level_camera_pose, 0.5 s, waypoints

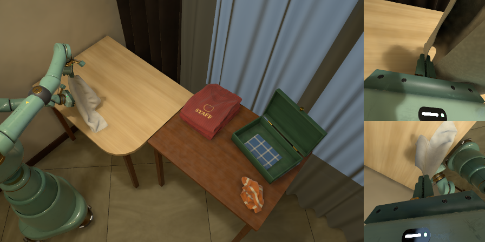R -593 1245 1092, -10 98 14, 8 15 -99, 2. L -608 1489 1123, 69 50 52, 60 0 -80, 2. Base. Camera 1615, 1 84 54, 100 -2 0
R352811523490598514508515401002 L348872531569550552560500420002 B500500500

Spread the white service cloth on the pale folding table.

R353810521494599512527513405000 L345868532567558547557501418001
